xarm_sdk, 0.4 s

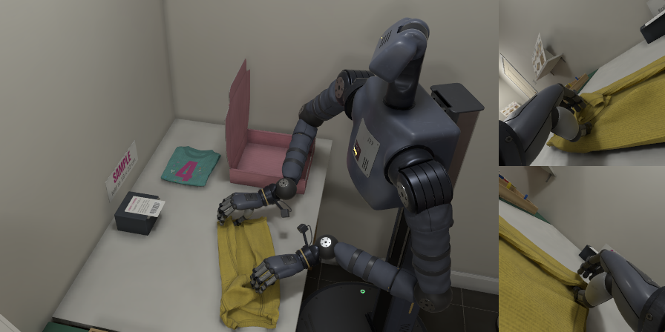R 470 -181 25, 58 2 -82, 81 3 58, 27, tips 15 27 123, 21 70 126, 4 69 125, -12 70 122, -28 71 109. L 418 86 31, 57 8 -82, -81 -12 -57, 31, tips 15 -24 124, 21 -70 125, 4 -70 125, -13 -70 121, -28 -72 110. Base. Camera 639 1026 1264, -15 -76 -63, -98 20 0
right.set_servo_cartesian([469.6, -181.2, 25.0, 144.6, -0.1, 92.1])
right.set_gripper_position(241)
right.move_thumb(15.2, 27.3, 123.0)
right.move_index(20.6, 69.8, 125.6)
right.move_middle(4.3, 69.3, 125.1)
right.move_ring(-12.3, 69.5, 121.8)
right.move_little(-27.5, 71.2, 108.9)
left.set_servo_cartesian([418.2, 86.0, 30.8, -145.0, -0.1, -81.6])
left.set_gripper_position(274)
left.move_thumb(15.5, -24.0, 124.1)
left.move_index(21.1, -70.0, 125.2)
left.move_middle(4.3, -69.8, 125.1)
left.move_ring(-12.8, -69.6, 121.2)
left.move_little(-27.9, -72.1, 109.7)
base.move(0.0, 0.0, 0.0)

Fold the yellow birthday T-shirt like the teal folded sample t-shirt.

right.set_servo_cartesian([466.7, -181.5, 26.7, 145.0, -0.2, 92.1])
right.set_gripper_position(329)
right.move_thumb(15.2, 17.1, 125.4)
right.move_index(20.5, 69.9, 125.3)
right.move_middle(4.3, 69.3, 124.8)
right.move_ring(-12.3, 69.9, 121.9)
right.move_little(-27.5, 71.4, 108.8)
left.set_servo_cartesian([414.8, 85.6, 34.9, -145.1, -0.1, -81.6])
left.set_gripper_position(270)
left.move_thumb(15.5, -23.6, 124.0)
left.move_middle(4.4, -69.7, 125.1)
left.move_ring(-12.9, -69.0, 121.5)
left.move_little(-27.8, -72.3, 109.6)
base.move(-0.2, 0.0, 0.0)
